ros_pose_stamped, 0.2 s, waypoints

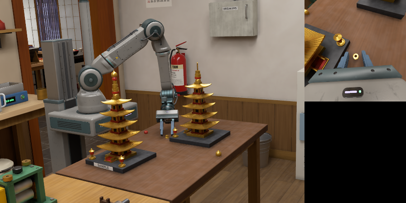R 366 180 25, 32 -63 -71, -89 -46 0, 40. Base. Camera 1440 -1442 631, -56 80 -22, 82 57 -6
pose: {position: {x: 0.3660, y: 0.1796, z: 0.0255}, orientation: {x: 0.790, y: -0.480, z: 0.325, w: 0.199}}
gripper: {position: 0.0396}
base: {forward: 0.0000, left: 0.0000, turn_left: 0.000}

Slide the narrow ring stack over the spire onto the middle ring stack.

pose: {position: {x: 0.3659, y: 0.1793, z: 0.0186}, orientation: {x: 0.790, y: -0.480, z: 0.325, w: 0.198}}
base: {forward: 0.0001, left: 0.0000, turn_left: 0.000}
